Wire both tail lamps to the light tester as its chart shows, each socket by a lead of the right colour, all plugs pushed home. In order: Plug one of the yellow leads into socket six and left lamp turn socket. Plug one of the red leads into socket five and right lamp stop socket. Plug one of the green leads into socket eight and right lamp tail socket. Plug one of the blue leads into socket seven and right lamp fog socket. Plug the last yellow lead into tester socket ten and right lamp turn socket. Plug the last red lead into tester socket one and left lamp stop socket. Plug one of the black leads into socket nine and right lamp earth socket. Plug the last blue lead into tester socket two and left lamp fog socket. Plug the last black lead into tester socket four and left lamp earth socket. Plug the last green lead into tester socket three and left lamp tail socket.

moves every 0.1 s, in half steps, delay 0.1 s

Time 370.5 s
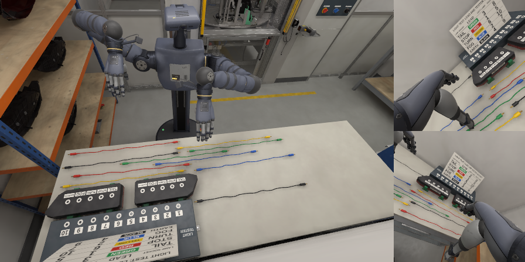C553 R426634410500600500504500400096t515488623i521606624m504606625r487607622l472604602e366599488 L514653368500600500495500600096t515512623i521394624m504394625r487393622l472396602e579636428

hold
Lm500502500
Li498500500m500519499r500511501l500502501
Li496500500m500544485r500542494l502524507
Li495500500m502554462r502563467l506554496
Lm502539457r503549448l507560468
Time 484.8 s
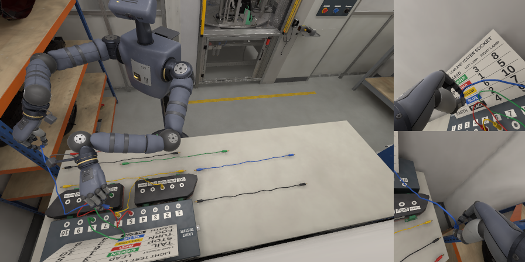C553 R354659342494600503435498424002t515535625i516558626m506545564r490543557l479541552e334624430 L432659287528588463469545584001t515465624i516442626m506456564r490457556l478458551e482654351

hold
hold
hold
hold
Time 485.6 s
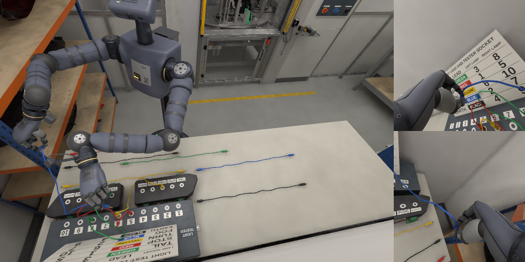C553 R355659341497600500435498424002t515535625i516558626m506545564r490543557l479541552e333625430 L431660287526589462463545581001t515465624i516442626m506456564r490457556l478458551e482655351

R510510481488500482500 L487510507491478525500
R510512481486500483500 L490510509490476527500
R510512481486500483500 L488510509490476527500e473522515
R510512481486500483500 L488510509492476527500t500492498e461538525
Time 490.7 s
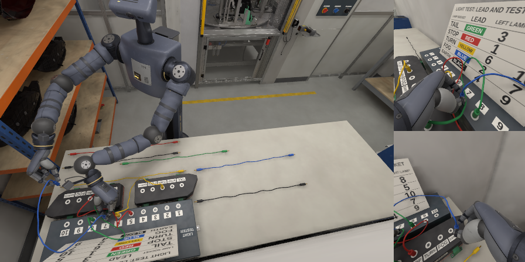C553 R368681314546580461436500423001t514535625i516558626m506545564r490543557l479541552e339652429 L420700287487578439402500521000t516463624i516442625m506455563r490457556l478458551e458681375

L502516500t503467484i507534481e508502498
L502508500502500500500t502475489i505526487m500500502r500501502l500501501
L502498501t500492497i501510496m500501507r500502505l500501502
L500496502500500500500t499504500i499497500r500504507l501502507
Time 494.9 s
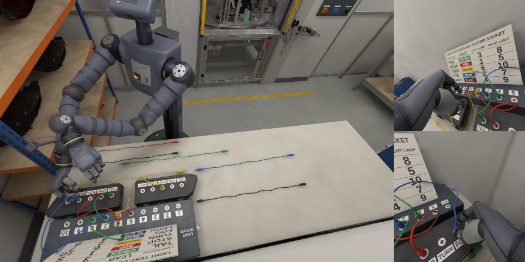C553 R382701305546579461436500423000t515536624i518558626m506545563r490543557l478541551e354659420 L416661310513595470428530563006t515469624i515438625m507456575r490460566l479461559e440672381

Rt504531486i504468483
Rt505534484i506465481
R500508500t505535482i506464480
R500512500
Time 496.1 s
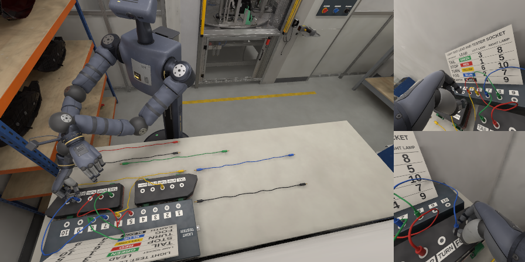C553 R383703304547579460436499423000t516537624i517557626m506545563r490543556l478542551e355661420 L416661311513595470428530563006t515469624i515438625m507456575r490460566l479461559e440672381

hold
hold
R500524500
R500518500t502527488i504471486
R500508500502500500500t501509497i501489496
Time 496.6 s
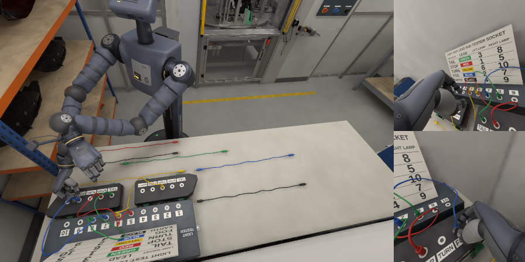C553 R383703304547579460436499423000t516537624i517557626m506545563r490543556l478542551e355661420 L416661311513595470428530563006t515469624i515438625m507456575r490460566l479461559e440672381

R500498500500500500500t500499500i500501500
R502494501t500498500i499502500
R500490502t501498500i500503500
R497484503t501497500i500503500e490488502
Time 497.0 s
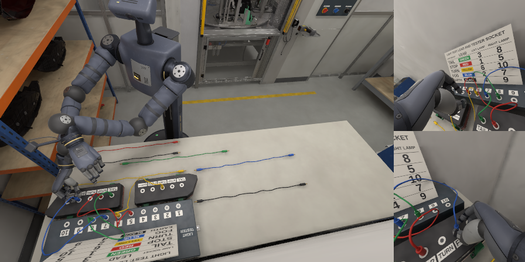C553 R383703305547579460436499423003t516534624i516560627m506545563r490543556l478542551e354661421 L416661310513595471428530563006t515469624i515438625m507456575r490460566l479461559e440672381

R494476508t500497500i499503499m500499505r500498503l501498502e484486504
R488466511500498502500t499498500i499502499m500499504r500499503l500499503e478484509 L500500502
R482458512499496506500i499500499m500499507r500498506l501498506e473478508 L505500503500500498500
R476462514501494514500t499500500r500499505l500499503 L512500506503504495500
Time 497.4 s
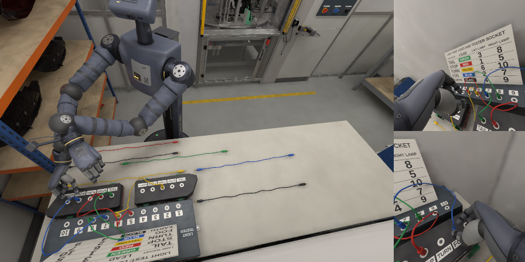C553 R381696306546579460437498423007t516531624i516563625m506544567r490542559l478541553e351659422 L416661310513595471428530563006t515469624i515438625m507456575r490460566l479461559e440672381

R475470514505490521500m500501504r500500504l501498503 L518500508504506493500e503512505
R472476513507486529500m500500502r500500502l500499503 L525500511506506490500e504514509
R472482511506484534500m500500502r500500502l500500502 L527502512508508490500e508516508
R470482511506486534500m500500502r500500502l500500502 L532506513509510488500e512520507
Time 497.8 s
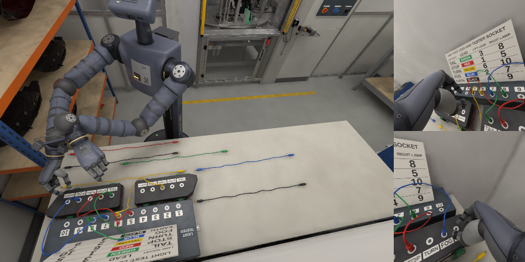C553 R374691309534588466445490417007t515531624i515562625m506544572r490541564l479539558e346652423 L420661312518595473433531567006t515469624i515438625m507456575r490460566l479461559e442674382

R472482513506486534500m500500502r500500502 L534514515510512483500e518528508
R474480510506484536500 L541528517514514480500e527536510
R474478510508484535500 L546540520515516476500
R476476510508484535500 L550546521516518474500
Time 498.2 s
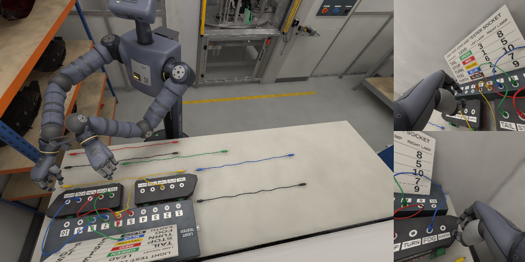C553 R367687312512596473458481411007t515531624i515562625m507543574r490541566l478539560e343646423 L429666316528594480444533576006t515469624i515438625m507456575r490460566l479461559e446681384

R478476511506486534500 L551548523518520473500
R478478511505486532500 L549548524517518476500
R478480509505486530500 L544544521515516478500e552538513
R483486506505490523500 L532534515512514483500e543526507
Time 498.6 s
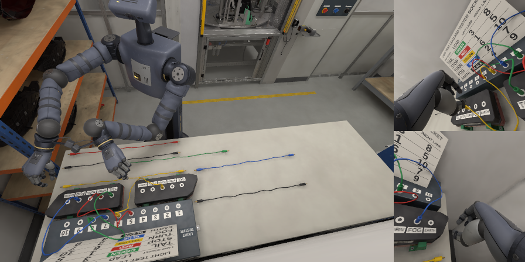C553 R361682315491597478474477406007t515531624i515562625m507543574r490541566l478539560e341640423 L440676321543589486462532587006t515469624i515438625m507456575r490460566l479461559e456691388

R491490504504494516500 L523522511509508488500
R497496503 L512510506
L502502501
R498500500500500500500 L498500500500500500500
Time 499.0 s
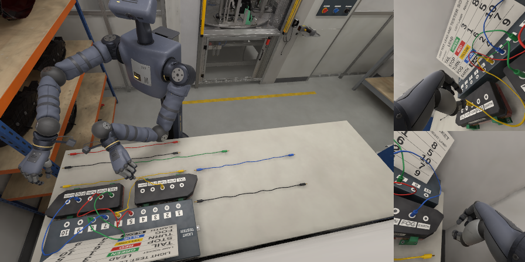C553 R359680316482596480480476405007t515531624i515562625m507543574r490541566l478539560e341637423 L445680323549586488470530591006t515469624i515438625m507456575r490460566l479461559e463695389

hold
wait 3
R502500500
hold
hold
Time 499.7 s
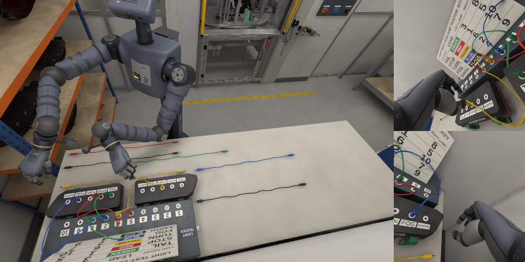C553 R359680315482596480480476405007t515531624i515562625m507543574r490541566l478539560e341637423 L445680323549586488470530591006t515469624i515438625m507456575r490460566l479461559e463695389

hold
B496500505
B485500517
B473499526
L513496505 B470500522
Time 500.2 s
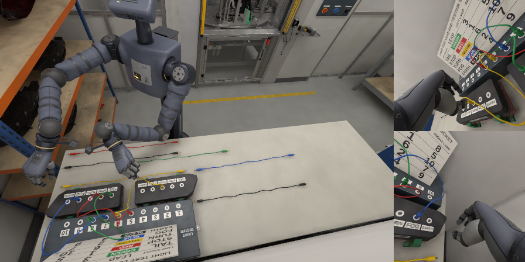C553 R365681314483596479484477404007t515531624i515562625m507543574r490541566l478539560e344637421 L451681325550586491466530589006t515469624i515438625m507456575r490460566l479461559e467695392

L509494510 B478500509
L495498503
hold
hold
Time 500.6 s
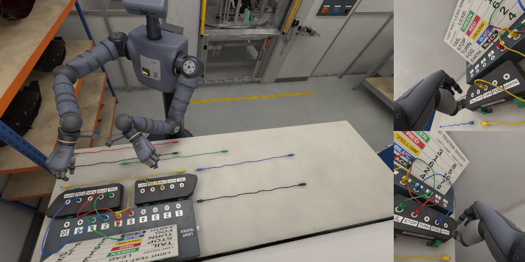C553 R380678320483596478489476404007t515531624i515562625m507543574r490541566l478539560e351637424 L465679336550587492462530587006t515469624i515438625m507456575r490460566l479461559e476695401

hold
hold
hold
hold
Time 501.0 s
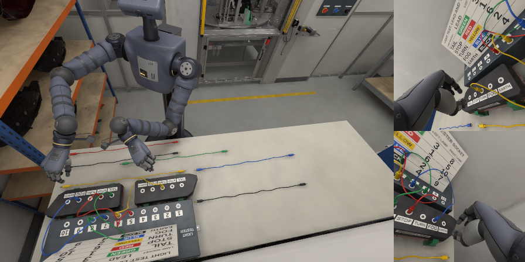C553 R378680318484596478489476403007t515531624i515562625m507543574r490541566l478539560e351637424 L463680333550586493462530588006t515469624i515438625m507456575r490460566l479461559e475695401

hold
hold
hold
R501500504499498506500 L510502506501502498500
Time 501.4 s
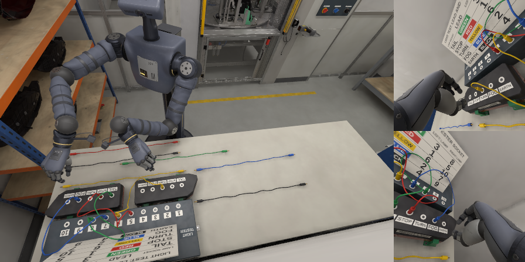C553 R378680318484596478489477403007t515531624i515562625m507543574r490541566l478539560e351637424 L463680333550586493462530588006t515469624i515438625m507456575r490460566l479461559e475695401

R493508504501496512500 L514508509505504495500
R482518504503492520500 L521518512508508490500
R477526507504488526500 L528526516511512485500
R476528510503486530500 L536528521514514482500
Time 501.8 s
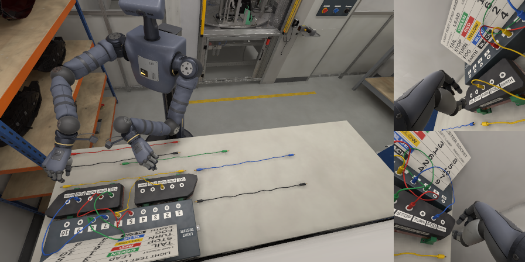C553 R376682319476595479494477403007t515531624i515562625m507543574r490541566l478539560e351637424 L466682335554584494466528590006t515469624i515438625m507456575r490460566l479461559e478697402

R474528510502484534500 L540528522514514482500
R474530510502484534500 L540530522515514484500
R474532510504486534500 L538532522514514482500
R473532508504486534500 L538532522514514482500
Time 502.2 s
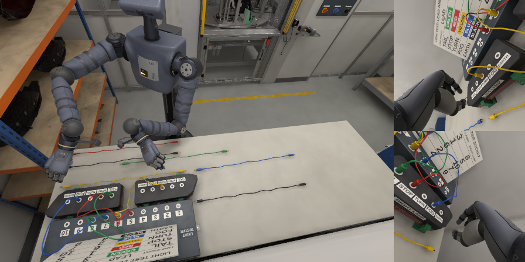C553 R369688321456587477511479403007t515531624i515562625m507543574r490541566l478539560e349638426 L475688340564577496480522595006t515469624i515438625m507456575r490460566l479461559e488702407

R473532508504486534500e495500503 L538530522514514482500e554514520
R474532510504484534500 L538530522514514482500
R472530511503484532500 L538530522514514482500
R474536510503486530500 L536534522515514484500
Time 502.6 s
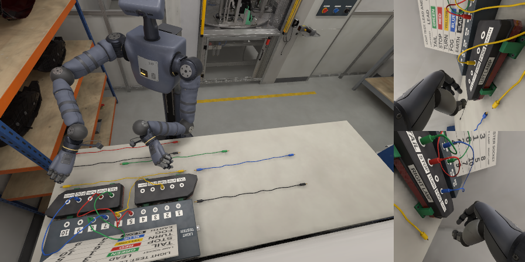C553 R363695323438573473526487404007t515531624i515562625m507543574r490541566l478539560e348639427 L483695344573568496493514599006t515469624i515438625m507456575r490460566l479461559e500706412

R476540510502488528500 L533538519513512485500e538512539
R483548506501492520500 L524548513510508490500e526512541
R490552502501496512500 L514552507505504495500
R499546502 L505544503501502498500
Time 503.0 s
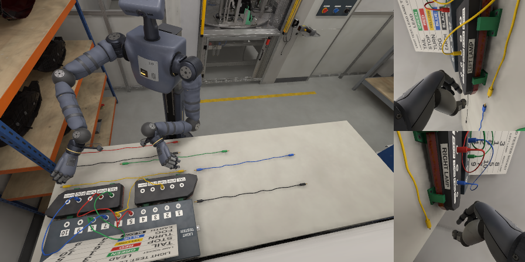C553 R357703325427560468537495407007t515531624i515562625m507543574r490541566l478539560e348643428 L491703348580560495503504600006t515469624i515438625m507456575r490460566l479461559e508708420

R498532500 L500532502
R500516500 L500516502
hold
L500500500
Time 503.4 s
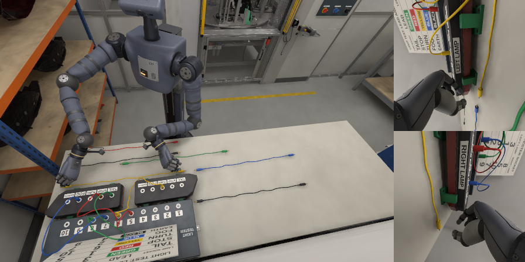C553 R357711325426559468537497407007t515531624i515562625m507543574r490541566l478539560e350648427 L491711349581559495504504600006t515469624i515438625m507456575r490460566l479461559e510709424

hold
R500502500 L500502500
R498514500 L498512500
R499528502e508510498 L498528499
R499540502 L498542499
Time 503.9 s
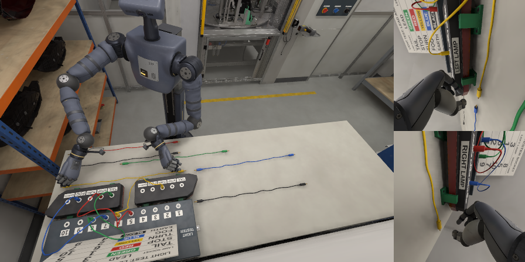C553 R357712325426559468537497407007t515531624i515562625m507543574r490541566l478539560e350649427 L491712349581559495504504600006t515469624i515438625m507456575r490460566l479461559e510709424

R498548500 L498548500
R498546500 L498544500
R500536500 L500536500
R500524500 L502526500
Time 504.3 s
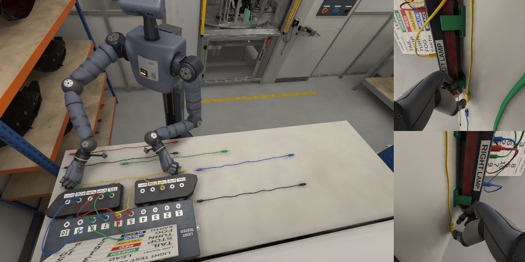C553 R356721325426559468537497407007t515531624i515562625m507543574r490541566l478539560e353654427 L491721348581559495504504600006t515469624i515438625m507457574r490460566l479461559e511710427

R500514500 L503516497m499500500
R500506500 L501508498
hold
R500504498 Lt502500501i500499500
